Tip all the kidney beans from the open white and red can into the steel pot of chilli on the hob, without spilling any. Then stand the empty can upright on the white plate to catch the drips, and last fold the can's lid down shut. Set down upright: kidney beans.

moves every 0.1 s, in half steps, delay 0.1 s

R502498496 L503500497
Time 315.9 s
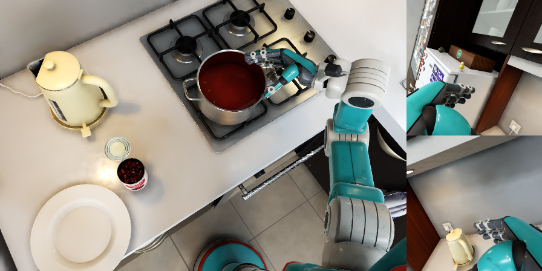C569 R527613319411534471470502595063t510492581i514569582m503570583r492570580l481569568e582651307 L494587221462521590593511536063t510508581i514431582m503430583r492430580l481431568e507611156

Rt500499500i500502500
Rt500495498i500507497m500504498r500502499
Rt500489494i500513493m500510495r500507496l500504498 L502498496
Rt500486491i500516490m500515491r500512493l499508494
Rt498488491i500511492m500514490r500513492l498513489
Rt498492493i500509492r500509494
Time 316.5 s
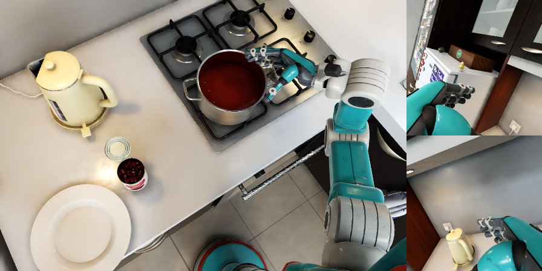C569 R527613319411534471470502595063t510483577i514579578m503578578r492576577l481571566e582650307 L494587221463521590593512536063t510508581i514431582m503430583r492430580l481431568e507611156

Ri500505495r500507494l499506493
Ri500504495l500503496
Rt501499499i500502496r500503497l500503497
R502500496t502500500i500502497
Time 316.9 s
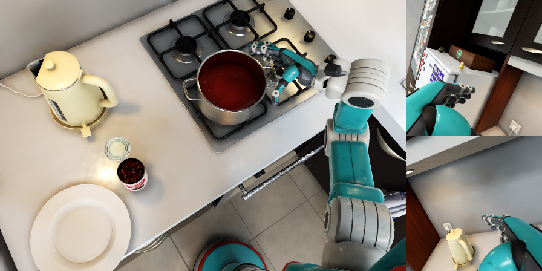C569 R527613319411534471470502595063t508475570i514586573m502587571r492587569l480580558e582650307 L494587221463521590593512536063t510508581i514431582m503430583r492430580l481431568e507611156

R488512497500496500500t502500500
R472524499502492501500
R454534501502488501500
R440542502500486500500
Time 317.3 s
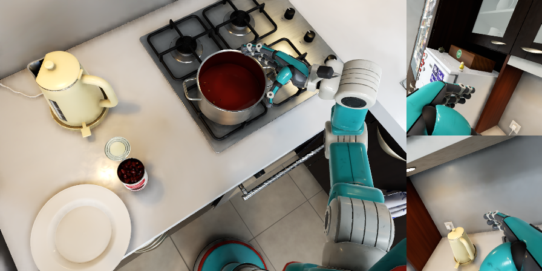C569 R524615319412534468467502594063t510475570i514588570m503587571r492588568l480583554e582652306 L494587221462521590593512536063t510508581i514431582m503430583r492430580l481431568e507611156

R422550503500482500500
R411556505502480501500
R405560507502480501500
R406562505502478501500
